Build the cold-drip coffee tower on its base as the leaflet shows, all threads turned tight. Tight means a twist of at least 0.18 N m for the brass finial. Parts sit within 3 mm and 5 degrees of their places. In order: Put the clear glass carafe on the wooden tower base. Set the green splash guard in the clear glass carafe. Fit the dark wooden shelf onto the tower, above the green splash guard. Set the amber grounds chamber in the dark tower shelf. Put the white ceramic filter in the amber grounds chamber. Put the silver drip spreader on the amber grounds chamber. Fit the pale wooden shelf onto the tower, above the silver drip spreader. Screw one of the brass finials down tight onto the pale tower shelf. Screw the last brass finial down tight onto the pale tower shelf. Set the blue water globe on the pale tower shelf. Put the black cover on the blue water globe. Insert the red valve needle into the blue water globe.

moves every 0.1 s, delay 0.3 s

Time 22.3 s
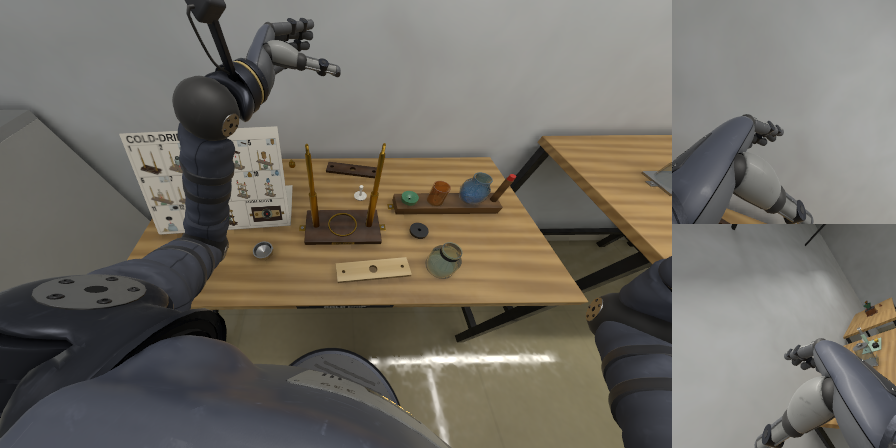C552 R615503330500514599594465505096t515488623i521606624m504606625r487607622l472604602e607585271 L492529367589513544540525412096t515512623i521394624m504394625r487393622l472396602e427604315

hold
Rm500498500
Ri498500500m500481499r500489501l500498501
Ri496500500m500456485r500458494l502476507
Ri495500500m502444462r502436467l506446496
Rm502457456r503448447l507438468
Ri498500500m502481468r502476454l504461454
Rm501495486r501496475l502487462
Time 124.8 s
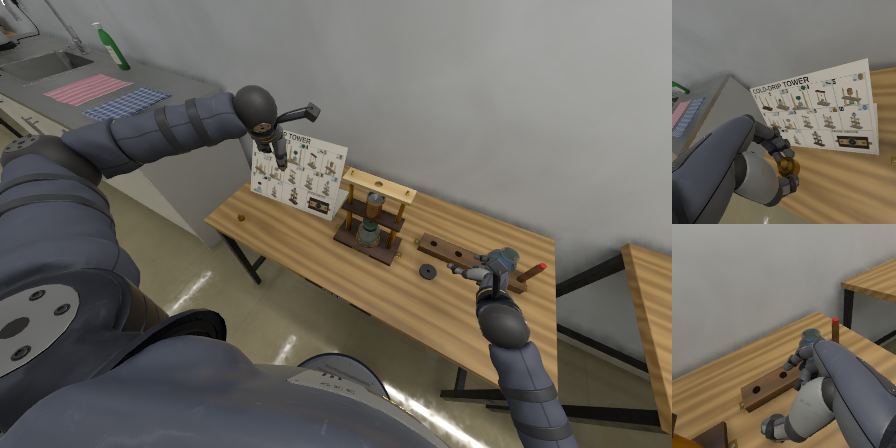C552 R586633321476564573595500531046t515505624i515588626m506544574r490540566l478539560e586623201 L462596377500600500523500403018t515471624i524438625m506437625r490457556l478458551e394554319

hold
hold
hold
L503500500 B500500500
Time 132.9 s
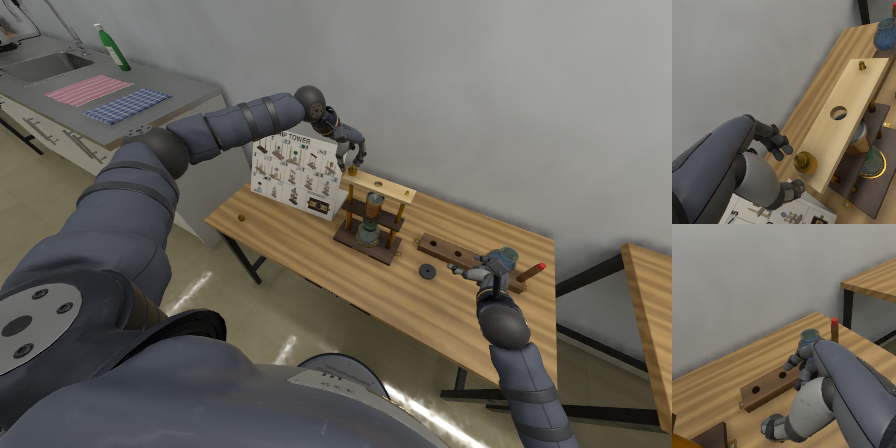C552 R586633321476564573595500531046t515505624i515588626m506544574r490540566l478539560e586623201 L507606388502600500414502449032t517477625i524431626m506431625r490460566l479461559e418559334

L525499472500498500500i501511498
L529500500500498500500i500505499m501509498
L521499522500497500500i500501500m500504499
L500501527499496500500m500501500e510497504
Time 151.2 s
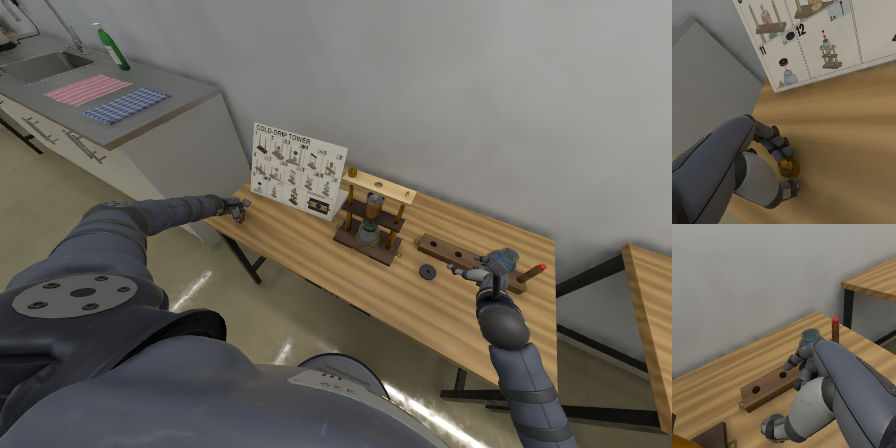C552 R586634321476564573595500531046t515505624i515588626m506544574r490540566l478539560e585623200 L399683398501600500515500401023t515474625i524436626m506435626r491460566l479461559e398583313

Lt501490497i499503498m500504498r499500498l500500499
Lt502485496i499504498m500506497r500500497l501500497
Lt502488497m500505498
Lt501490498r500500497
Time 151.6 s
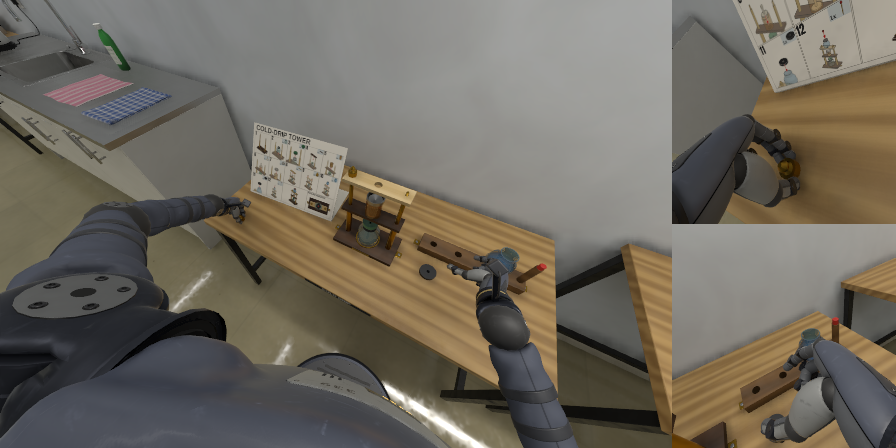C552 R586634321476564573595500531046t515505624i515588626m506544574r490540566l478539560e585623200 L399683398501600501515500401021t514474625i524440626m506437626r491460566l479461559e397583313

L502491500r500500497l501500498
L505479499500501500500l500500498e486483497
L514471497500503500500r500500497l500500498
L526470493500506500500t501489497m499506498r500500497l500500498
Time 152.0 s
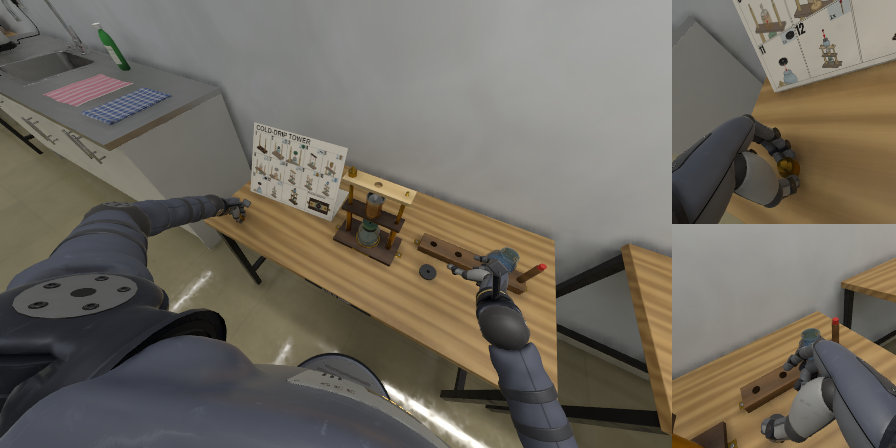C552 R586634321476564573595500531046t515505624i515588626m506544574r490540566l478539560e585623200 L399683398501600500515500401019t515472624i524439626m507437625r490460563l479461556e398583313

L538472491500508500500t501487497i499506498l500499498
L545475489500509500500t501486496i498507498m499507497r500499498l500499498
L549476487499509500500
L549475485499507500500t502486496r499499498l500499499
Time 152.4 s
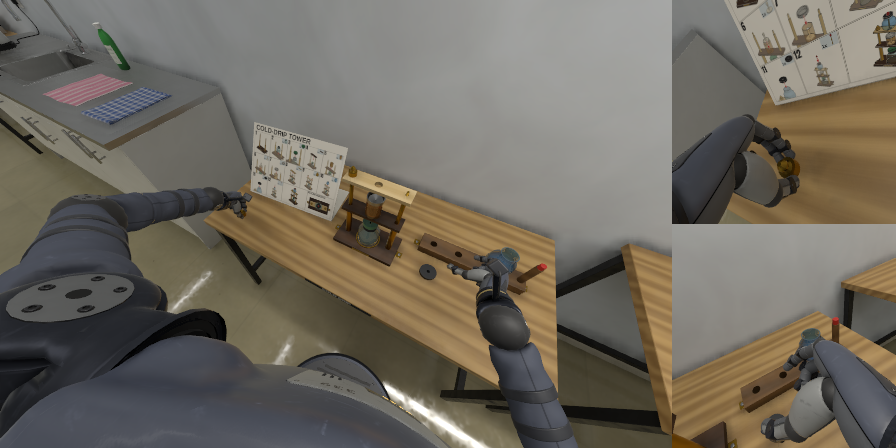C552 R586634321476564573595500531046t515505624i515588626m506544574r490540566l478539560e586623200 L405672397500600501510501401019t515472624i524439626m506437625r491460560l479461554e391575311

L547473483500505500500r499499499l500499499
L546473482500503500500e498492501
L545472481499502500500e501493504
L545471481499502500500t501486496r500499499l500499499e503496505
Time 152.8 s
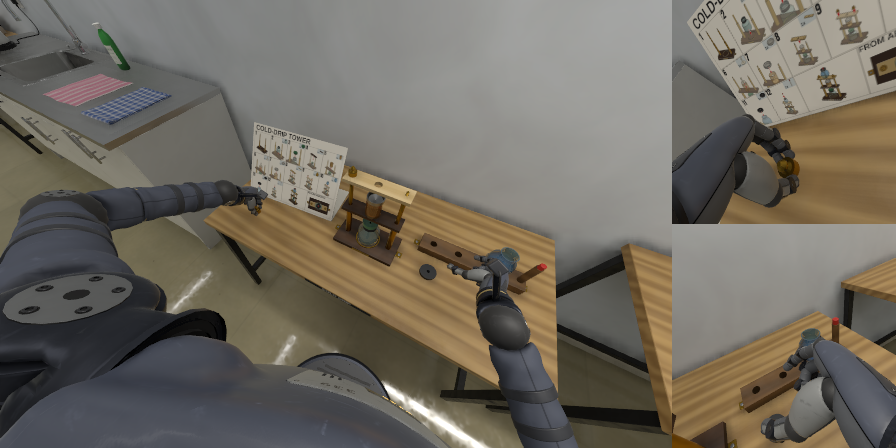C552 R586634321476564573595500531046t515505624i515588626m506544574r490540566l478539560e586623200 L425661391500600500498500400018t515472624i523439626m506438625r490459558l479460552e388571309

L544471481e505499506
L544471480e507500508
L543470480e510500511
L543470479e513501513
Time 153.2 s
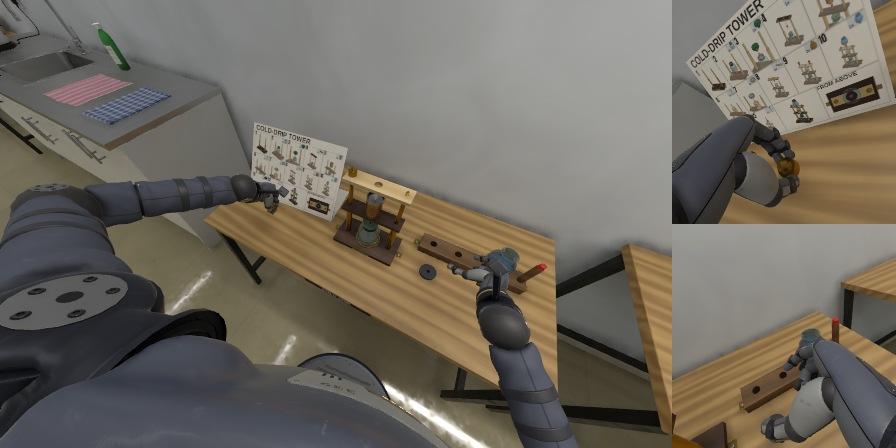C552 R586634321476564573595500531046t515505624i515588626m506544574r490540566l478539560e585623200 L445649383500600500494500400018t515472624i523439626m506438625r490459557l478459551e388569310

L543470479e516502515
L543469480500499500500
L544469481
L544470481
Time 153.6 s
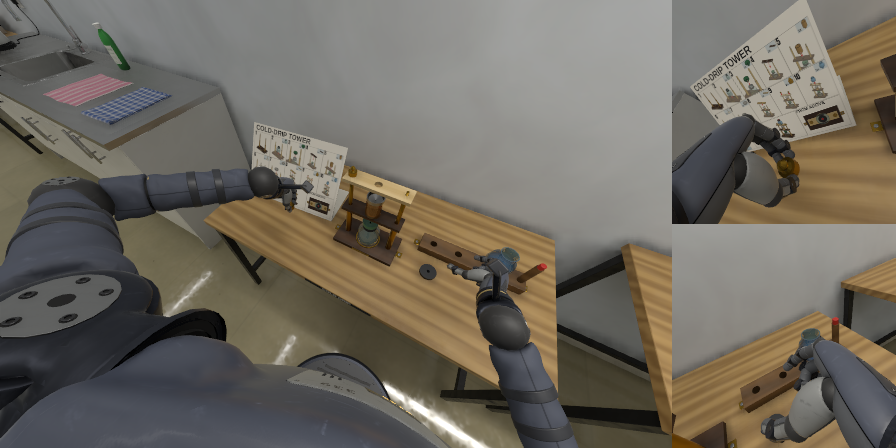C552 R586634321476564573595500531046t515505624i515588626m506544574r490540566l478539560e586623200 L464636375500600500494500400018t515472624i523439626m506438625r490458556l478458551e392569314

L545471482
L545471483499499500500t500486496i499508497r500499500e538500524
L546472484e543497524
L548473486500500500500e547497522
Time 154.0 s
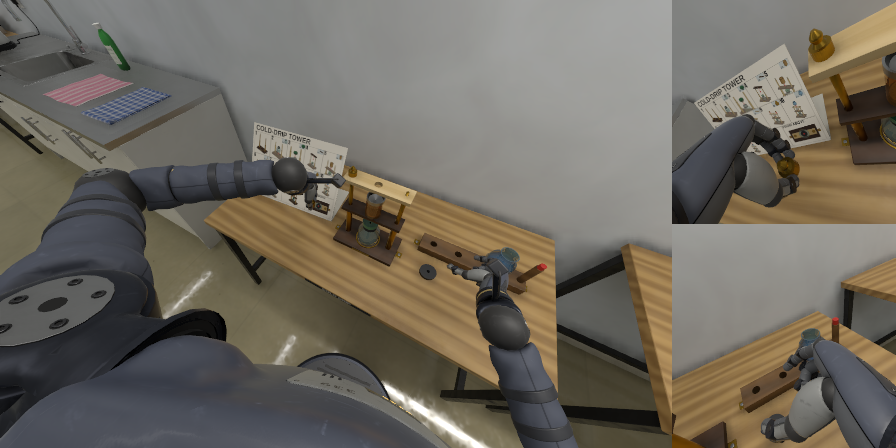C552 R586634321476564573595500531046t515505624i515588626m506544574r490540566l478539560e585623200 L482623366500600501495501400018t515472624i523439626m506438625r490458556l478458551e402571322

L549475488e550497519
L550477491e552495516
L552479495500501500500e553492513
L553482500500502499500
